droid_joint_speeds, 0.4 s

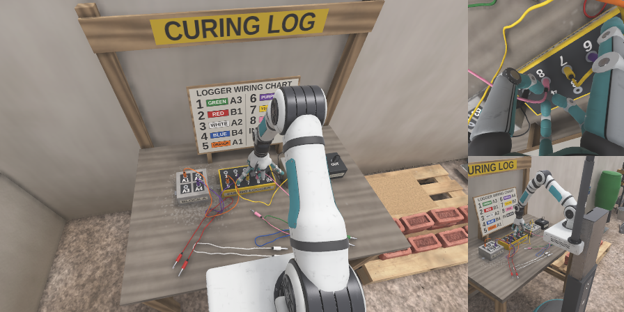R joints 6 54 94 -1 32 -9, 618 -55 102, 0 -1 -100, 100 7 0, 21, tips 0 -19 132, 110 -36 132, 11 15 132, -11 15 132, -108 -35 134. Torso joints 883. Base. Camera 21 172 976, 63 -12 -77, -18 -98 0

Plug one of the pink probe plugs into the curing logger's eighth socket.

[0.00, -0.46, 0.34, 0.03, 0.12, 0.17, 0.76, 0.000, -0.021, 0.000, 0.003, -0.002, -0.004, 0.010, 0.015, 0.000, -0.011, 0.016, 0.000, 0.000, 0.001, -0.002, 0.000, 0.000, 0.000, 0.000]
